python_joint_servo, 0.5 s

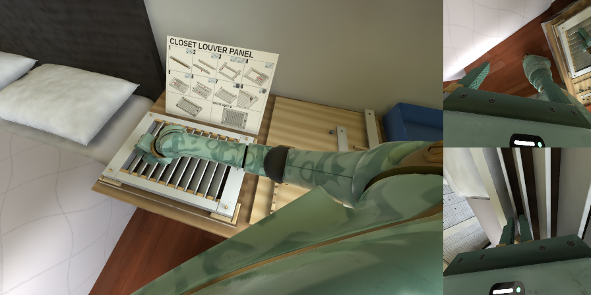R joints 39 9 -55 76 41 -50 109, 552 48 835, 52 52 -68, -48 -48 -74, 12. L joints 117 -23 77 100 -64 -135 -32, 392 413 1248, 0 0 -100, 0 -100 0, 110. Torso joints 369. Base. Head -28 56. Camera 118 -33 1393, 49 -26 -83, -47 -88 0
right.servo_j([0.677, 0.152, -0.955, 1.331, 0.711, -0.881, 1.894])
right.gripper.move(0.012)
left.servo_j([2.039, -0.403, 1.347, 1.744, -1.109, -2.359, -0.561])
left.gripper.move(0.110)
torso.move(0.369)
base.move(0.000, 0.000, 0.000)
head.move(-0.488, 0.978)

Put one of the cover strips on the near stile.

right.servo_j([0.658, 0.215, -0.916, 1.527, 0.752, -1.044, 1.980])
left.servo_j([2.039, -0.403, 1.348, 1.743, -1.109, -2.358, -0.561])
